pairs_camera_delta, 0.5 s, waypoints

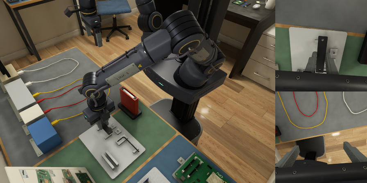R -208 -255 882, 1 69 72, -57 -59 57, 110. L -141 135 753, 1 69 72, 73 -50 47, 20. Base. Camera 699, -1 -69 -72

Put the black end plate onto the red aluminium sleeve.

R: position x=+0 y=+0 z=+0 rotation rx=+0.0 ry=+0.0 rz=+0.0 | L: position x=+41 y=-105 z=-19 rotation rx=+0.0 ry=-0.2 rz=-0.2 grip=-20 | base forward=+0 left=+0 turn_left=+0.0
